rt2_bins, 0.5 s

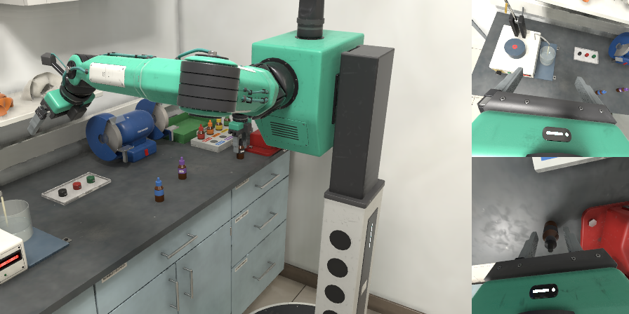R 490 -350 48, 0 1 -100, 0 -100 -1, 54. L 473 555 427, 71 -1 -71, 0 -100 1, 110. Base. Camera -520 1298 832, 49 -78 -39, -85 -53 1

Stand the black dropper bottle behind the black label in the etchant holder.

0 128 128 128 128 128 128 202 128 128 128 128 128 128 0 128 128 128
